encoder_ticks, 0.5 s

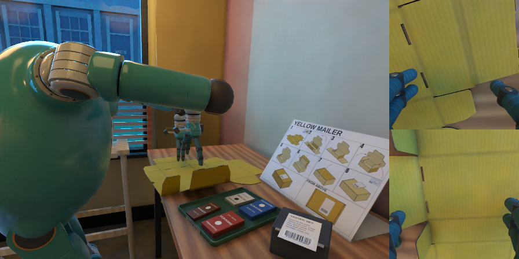R joints 83 42 -72 98 81 -86 -9, 454 -76 111, 0 0 -100, 14 99 0, 126, tips 0 -74 145, 12 74 146, -12 74 146. L joints 80 41 -77 80 80 -78 -60, 518 132 52, 0 1 -100, 44 90 1, 96, tips 0 57 146, 12 -56 147, -12 -57 147. Torso joints 473. Base. Camera -39 -792 401, 56 80 -20, 82 -57 3
2995,2523,1225,3158,2965,1069,1941,126,0,-74,145,12,74,146,-12,74,146,2963,2520,1177,2964,2963,1158,1364,96,0,57,146,12,-56,147,-12,-57,147,473,0,0,2048

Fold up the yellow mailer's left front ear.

2956,2468,1192,3098,2914,1114,1932,105,0,-58,147,12,59,148,-12,60,148,2892,2648,1182,3211,2944,1210,1585,65,0,44,144,12,-37,137,-12,-37,137,474,0,0,2048
